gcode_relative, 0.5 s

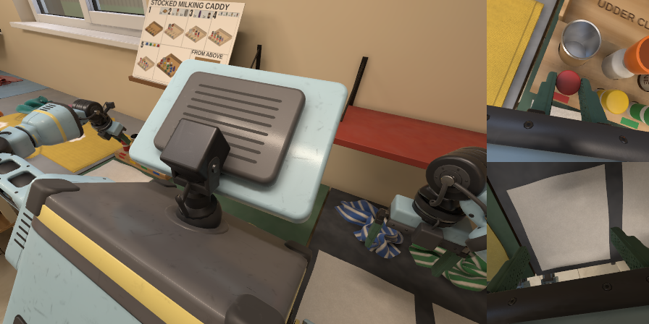R 372 -329 204, 0 0 -100, 0 -100 0, 110. L 465 685 95, 51 9 -85, 17 -99 0, 31. Base. Camera -35 -173 607, 72 39 -57, 50 -86 5

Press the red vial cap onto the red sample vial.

T2 G91 G1 X-0.3 Y1.0 Z10.2 A0.3 B-0.6 C0.2 S0.0
